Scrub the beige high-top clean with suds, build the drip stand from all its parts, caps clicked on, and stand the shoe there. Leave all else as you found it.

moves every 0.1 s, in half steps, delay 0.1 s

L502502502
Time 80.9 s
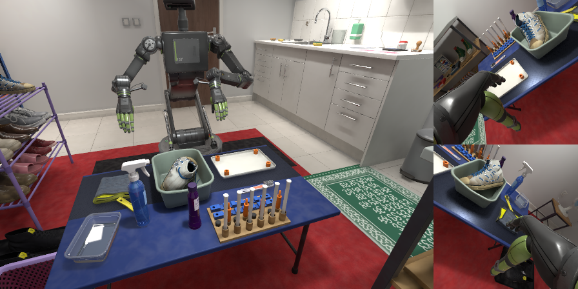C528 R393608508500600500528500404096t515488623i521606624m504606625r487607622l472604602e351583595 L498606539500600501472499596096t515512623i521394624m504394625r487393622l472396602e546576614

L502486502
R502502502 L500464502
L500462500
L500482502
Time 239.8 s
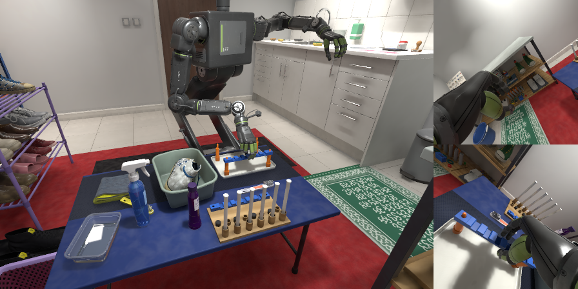C528 R538632475500600494533494406032t515523625i524571626m506570626r490541561l478540555e453581515 L646532546510593463476538589030t515476624i521431626m504430625r487429621l473428610e599494652

R502498502r500499503
R500490502l500500502
R500480502i500499500
R500474502l501499502
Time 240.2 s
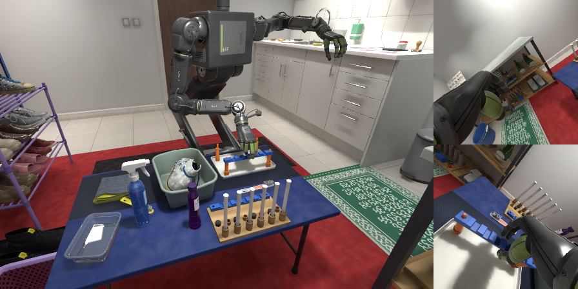C528 R538630475500600494533494406033t514523625i524571626m506571626r490540565l478540558e453580515 L646532546510593463476538589030t515476624i521431626m504430625r487429621l473428610e599494652

R500468494e499498484
R493466474l500499501e495496470
R485466449e490494460
R480470421500502498500e487490449
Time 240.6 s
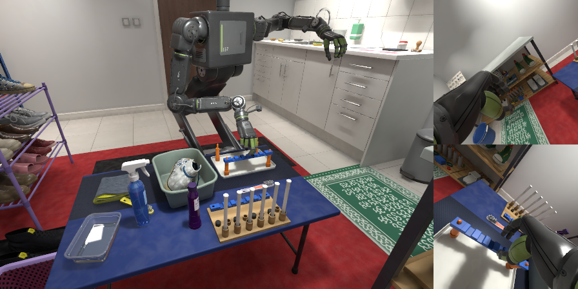C528 R536623471500600494533494406032t514523625i524570626m506571626r490540565l479539559e451580511 L646532546510593463476538589030t515476624i521431626m504430625r487429621l473428610e599494652

R475476401e485484439
R473488393e485482435
R470496389498502500500e487480437
R470500389498502498500e489478438
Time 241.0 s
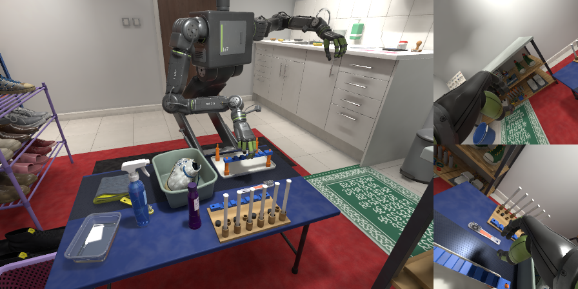C528 R531619449501600494532494405032t514523625i524570626m506571626r490540565l478539559e448576498 L646532546510593463476538589030t515476624i521431626m504430625r487429621l473428610e599494652

R471512393500502498500
R473540405500502498500
R478566417
R480582427
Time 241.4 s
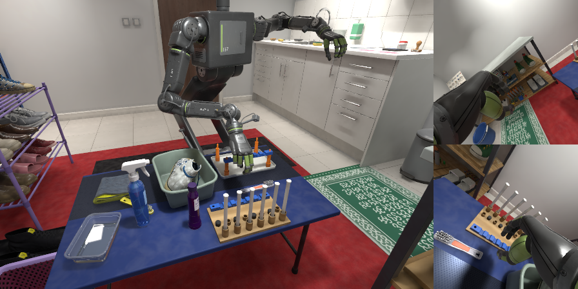C528 R525625427502600494530494405032t514523625i524570626m506571626r490540565l478539559e449573489 L646532546510593463476538589030t515476624i521431626m504430625r487429621l473428610e599494652

R485574443498502498500
R493542472
R498512496498500500500
hold
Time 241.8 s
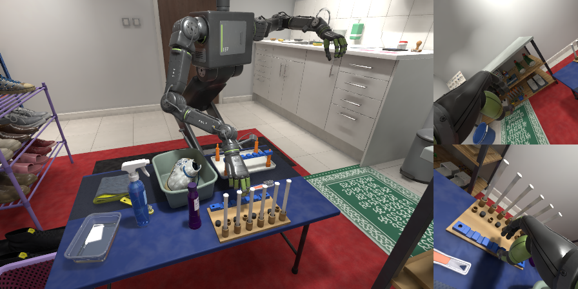C528 R523637417503600494529493405032t515523625i524570626m506571626r490540565l478539559e452573487 L646532546510593463476538589030t515476624i521431626m504430625r487429621l473428610e599494652

hold
hold
R502522502t500503500i500498500m500497500
R500542502t501507499i500496499m500497499
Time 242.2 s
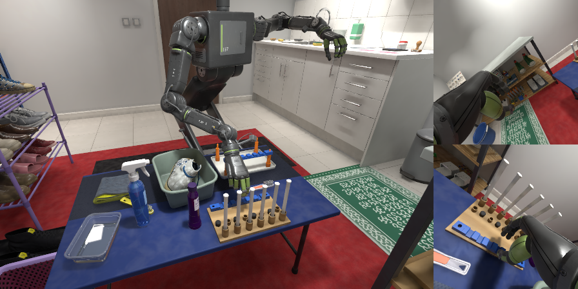C528 R522637417503600493530493405032t515523625i524570626m506571626r490540565l478539559e452573487 L646532546510593463476538589030t515476624i521431626m504430625r487429621l473428610e599494652

R500544500t500502500i500498500m500499500
R500536500m500499500
R502528500498500500500t500499500
R502522502
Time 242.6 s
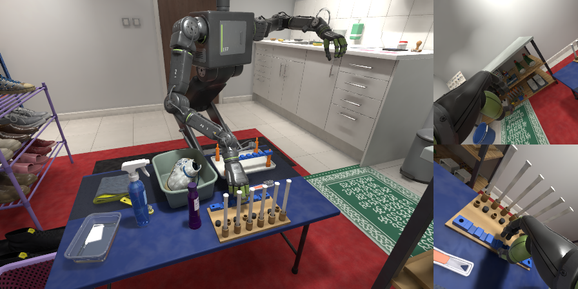C528 R523646416502600493530493405026t515526625i524568626m506568625r490540565l478539559e457574488 L646532546510593463476538589030t515476624i521431626m504430625r487429621l473428610e599494652

R500516500
R500512500
hold
R500502502
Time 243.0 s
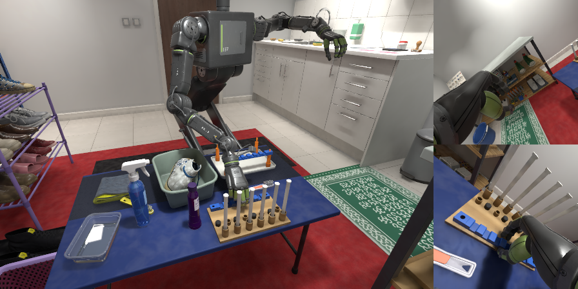C528 R523649416502600493530492405026t515526624i524568626m506567625r490540565l478539559e458574488 L646532546510593463476538589030t515476624i521431626m504430625r487429621l473428610e599494652

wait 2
Rt500505500i500494500m500495500
hold
Rt500505500i500493500m500495500
Rt500501499i499497499m500499499
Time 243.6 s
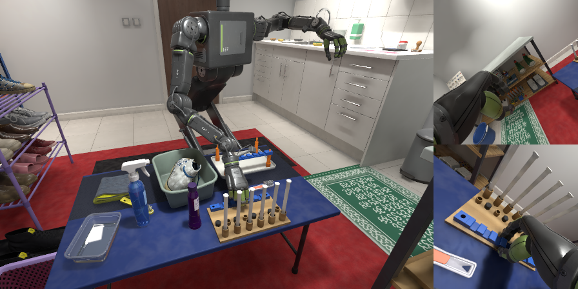C528 R523649416502600493530492405019t515529625i524563626m506563626r490540565l478539559e458574488 L646532546510593463476538589030t515476624i521431626m504430625r487429621l473428610e599494652

Rt501506498i499496498m500498498r500501499l501500499
Rt501509498m500498499r500500497l501500497
hold
Rt501507498r500500497l501500497
